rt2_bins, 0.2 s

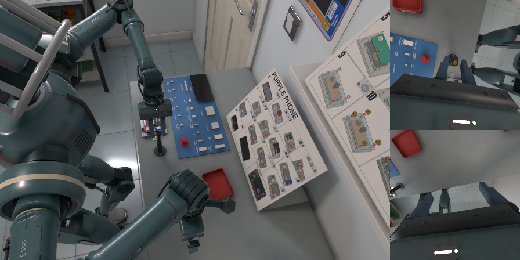R 358 -320 281, 0 0 -100, 0 -100 0, 110. L 337 65 125, -1 -42 -91, -100 2 0, 28. Base. Camera 302 -531 1004, 16 55 -82, 97 -22 4

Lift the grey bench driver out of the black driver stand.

0 128 128 128 128 128 128 0 128 128 128 128 128 128 255 128 128 128
